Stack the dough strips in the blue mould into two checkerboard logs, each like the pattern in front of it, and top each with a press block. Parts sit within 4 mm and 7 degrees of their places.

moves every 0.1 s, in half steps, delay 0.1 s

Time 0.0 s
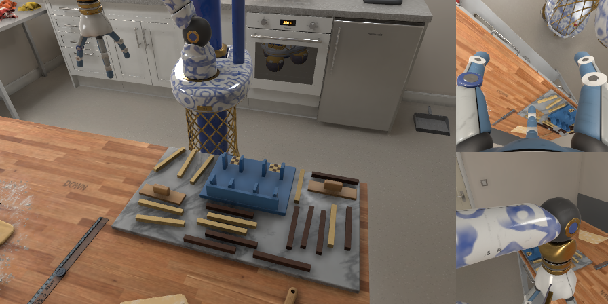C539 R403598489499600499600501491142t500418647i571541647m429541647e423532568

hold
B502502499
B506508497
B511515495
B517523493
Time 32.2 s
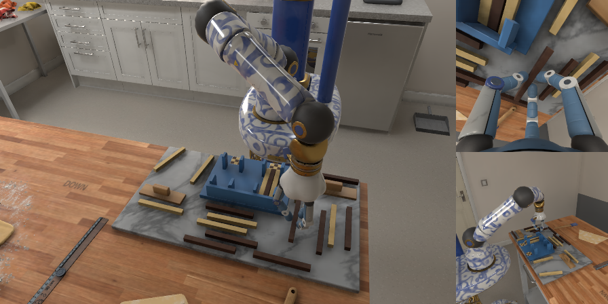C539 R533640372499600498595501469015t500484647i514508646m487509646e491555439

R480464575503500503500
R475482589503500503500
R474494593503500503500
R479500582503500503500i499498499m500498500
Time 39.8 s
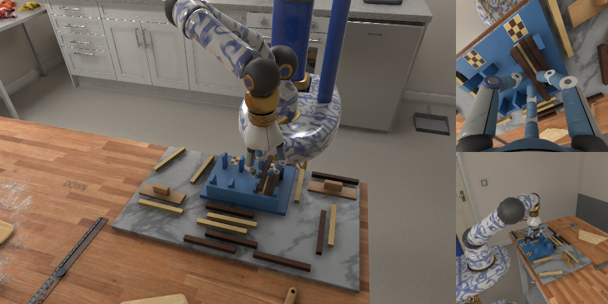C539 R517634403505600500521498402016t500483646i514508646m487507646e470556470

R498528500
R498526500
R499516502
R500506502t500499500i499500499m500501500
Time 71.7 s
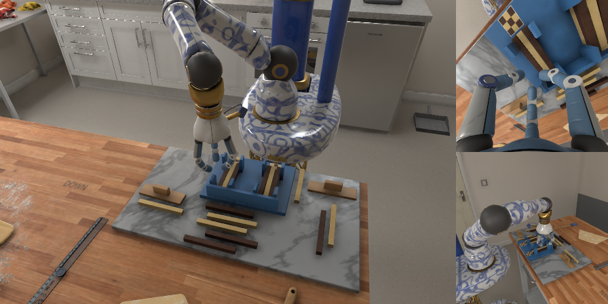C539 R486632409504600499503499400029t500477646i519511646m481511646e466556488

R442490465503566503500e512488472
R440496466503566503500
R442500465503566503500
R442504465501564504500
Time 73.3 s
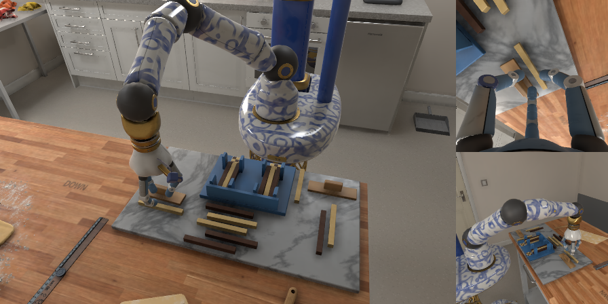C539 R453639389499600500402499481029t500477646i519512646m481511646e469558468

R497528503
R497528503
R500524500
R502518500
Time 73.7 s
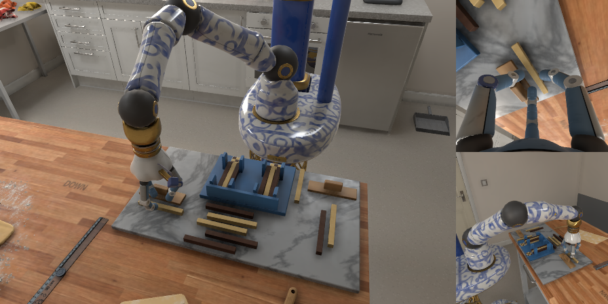C539 R452644390499600500402499480029t500477646i519512646m481511646e468560468

R500516500t500502500i498499500m502499500
R500512500t500504500i497498500m503498500
R500508500i497498500m503498500
Rt500504500i496497500m504498500
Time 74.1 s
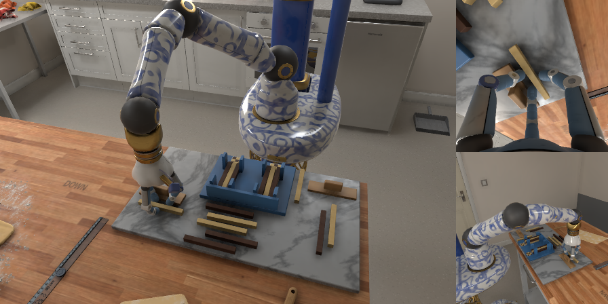C539 R453647390499600500402499480026t500479646i518511646m482511646e467562467

Rt500504500m504498500
Rt500502500i499499500m501499500
Ri498499499m502499499
R500496500
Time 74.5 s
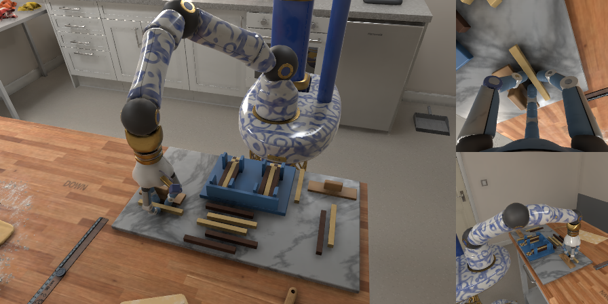C539 R453648390499600499402499480018t500483646i515509647m485509646e467562467

R500474500500498500500t500502499i497498499m503499499
R504450501500490500500
R519438510500468498500
R534438518500444498500t500501500
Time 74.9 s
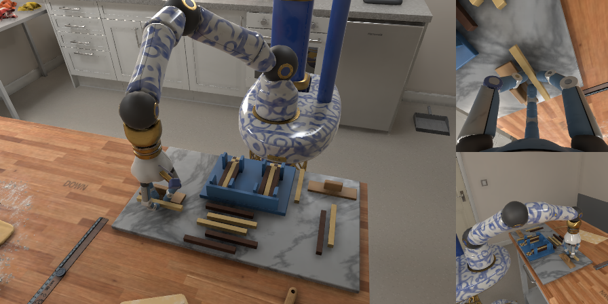C539 R453642390499600499403499477017t500484646i515509646m486508646e468560468

R546452528500430498500
R558468533500426498500
R563484538500426498500e495494545
R565494537499424496500
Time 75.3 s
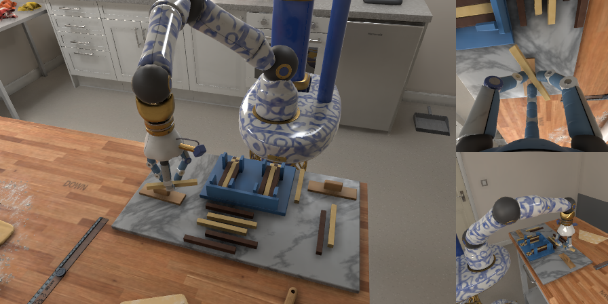C539 R462632395500600498424499435016t500484646i515508647m487508646e470554476

R565498537497424497500
R565500537497426497500
R566500539497426497500
R565502537497426497500
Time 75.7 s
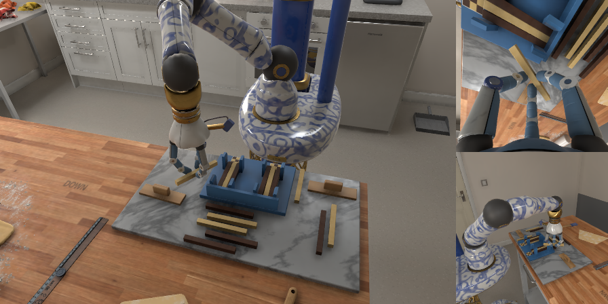C539 R476631403502600497470498405016t500484646i515508647m487508646e468554485

R560502534500436498500e489514521
R551500529500450498500e489514515
R531500517500470498500
hold
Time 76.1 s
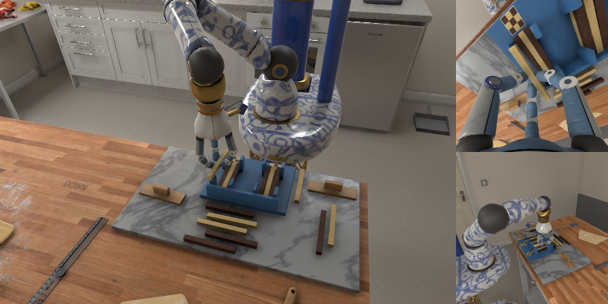C539 R489631410503600497516496401016t500484646i515508647m487508646e466556490

hold
hold
R500508498504502499500
R500518498506502499500
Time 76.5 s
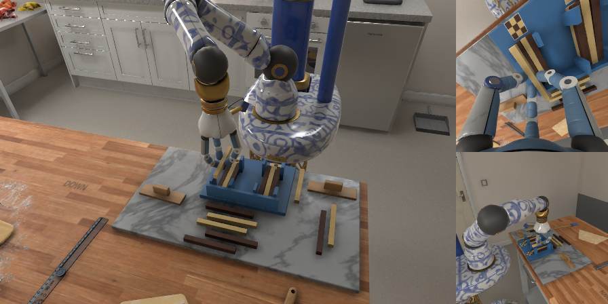C539 R490631411504600497521496402016t500484646i515508647m487508646e466557490

R500524498
R500526500
R500530500
R500532500
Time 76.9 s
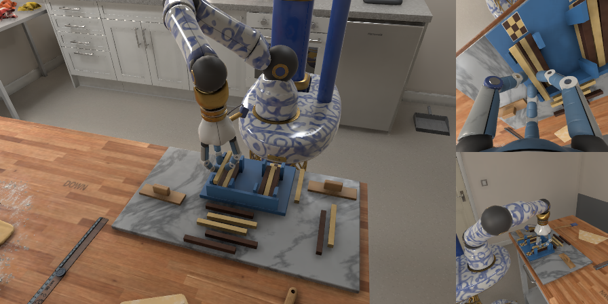C539 R490636411505600500520499402016t500484646i515508647m487508646e465558488

R498526500
R500516500m501500500
R500506500t500499500i499500499m499501500
R498500500t500496500i502501499m496502500
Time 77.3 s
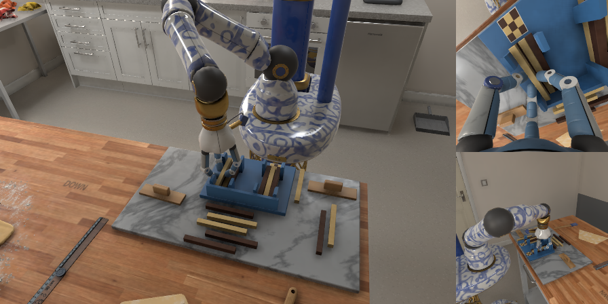C539 R490641411505600500520499402016t500484646i515508647m487507646e464560487

Rt500494500i504503500m495503501
R498498500m495503501
Ri503502501
hold
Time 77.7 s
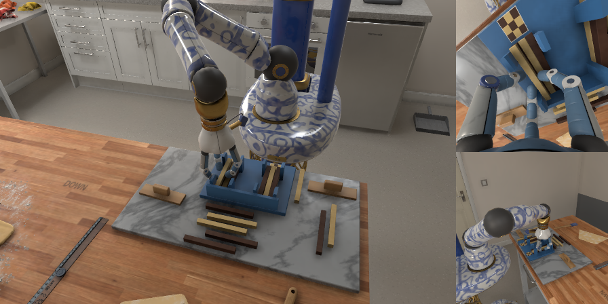C539 R490642411505600500520499402025t500479646i518510646m482510646e464560487

hold
R500474500e501498506
R501444498t500502501i498499500m502499500
R507418494t500501500i497498499m503498499
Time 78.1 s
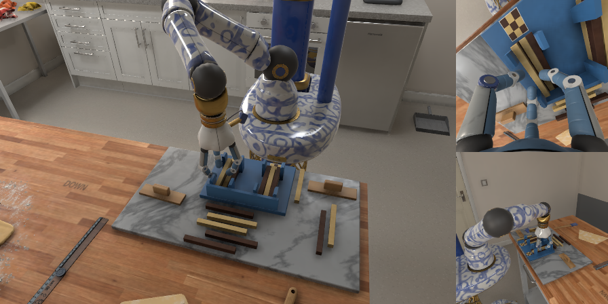C539 R489638411505600500520499402028t500478646i519511647m481511647e464560488

R515404486t500501500i499499500m501499500
R529418476500500502500
R543444466e521476462
R564472451e520486439
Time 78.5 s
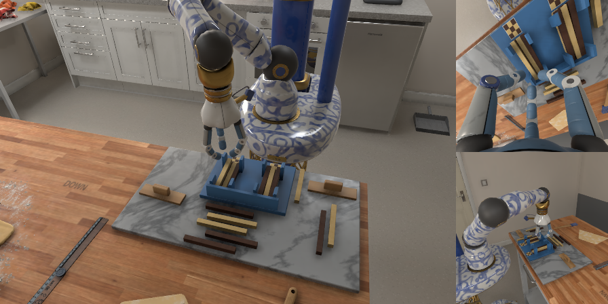C539 R494620407504600499520499402025t500479646i518510647m482510647e469552487

R578492441500498502500e526488421
R589500434e533488411
R592500431e537490410
R590500432499500502500e543496411
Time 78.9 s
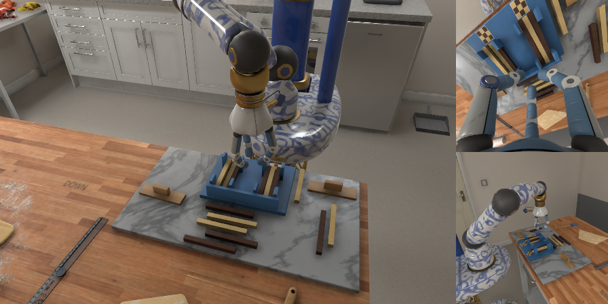C539 R514618392503600500521500402025t500479646i518510647m482510647e477549466

R592500431e550502411
R592500431e552506413
R589502434498500500500e555512416
R578514441e551518425
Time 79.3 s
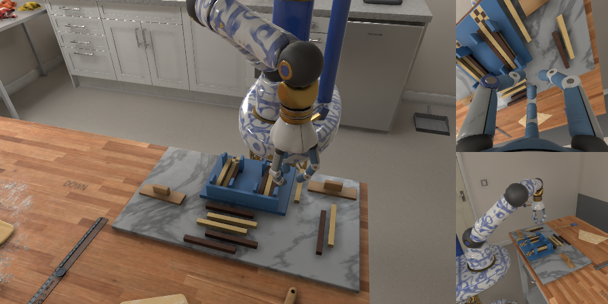C539 R531618380502600500521500402025t500479646i518510647m482510647e486549451

R566532450497498503500e544524435
R548560463
R533582475
R517582485
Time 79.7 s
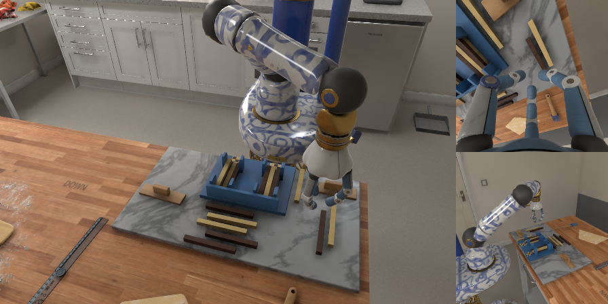C539 R544627370500600500522500402025t500479646i518510647m482510647e495554436

R507566494
R500538500
hold
hold
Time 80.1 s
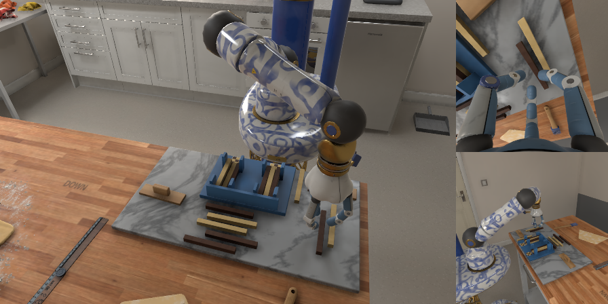C539 R546639369500600499522499402025t500479646i518510647m482510647e496560432

hold
R500500500
hold
R500508500500500502500
R498524500
R498530500
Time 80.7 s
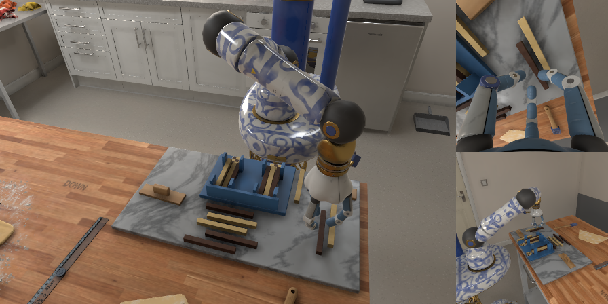C539 R546640369500600499522499402025t500479646i518510647m482510647e496560431

R499526502
R500516502
R502508500
R498504500
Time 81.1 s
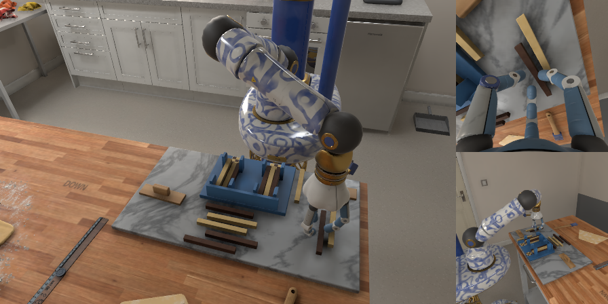C539 R545645369499600499522499402025t500479646i518510647m482510647e495562430

R494502501
R492500502
R490500502
R491500504
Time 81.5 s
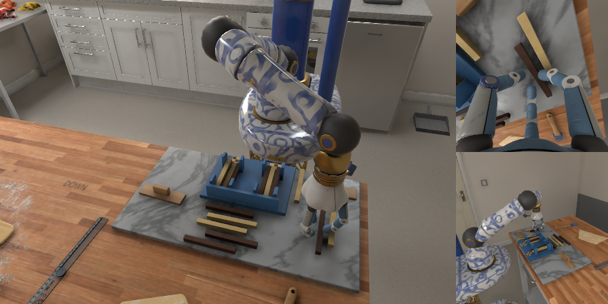C539 R545646369499600499522499402025t500479646i518510647m482510647e495562430

R491500504i499500500
R495490503500494500500
R500474502500484500500
R509468502500468500500t500498500i502501500m498502500
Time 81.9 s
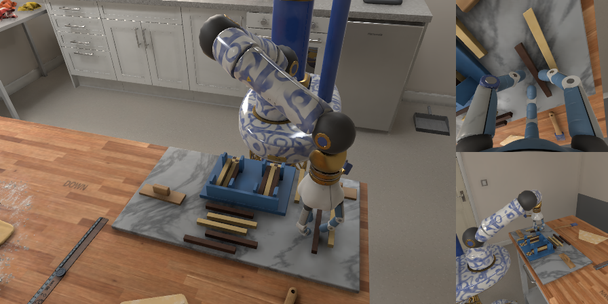C539 R543645370499600499523499403025t500479646i518510647m482510647e493562432

R517474502500450500500
R526482504500438500500
R530490505500434500500
R533496506500434500500
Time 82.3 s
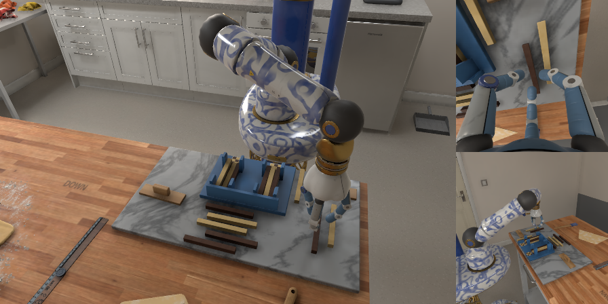C539 R546639370500600499554499416029t500477646i519511647m480511647e494562432

R533498506500434500500
R531500507500436502500
R533500506500440500500
R526500504500456500500
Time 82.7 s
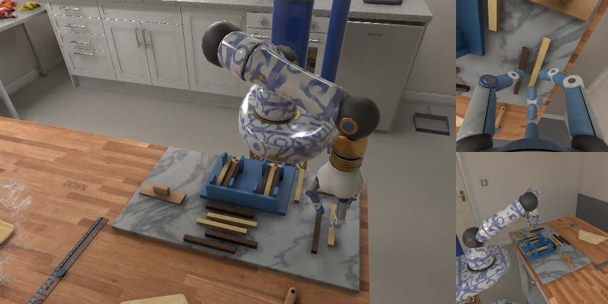C539 R553639372499600499587500451029t500477646i520511647m480512647e495565428

R511500503500480500500
hold
hold
hold
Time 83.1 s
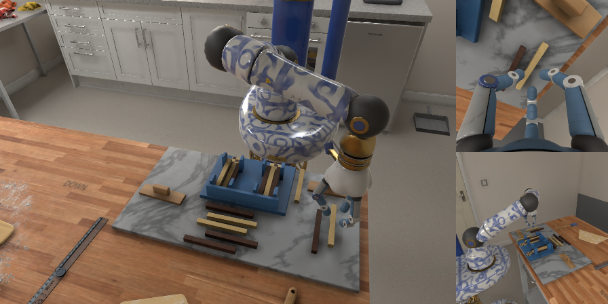C539 R556639372499600499595500470029t500477646i520511647m480512647e496566427

R502514500502500500500
R501528498
R501530498
R500522500
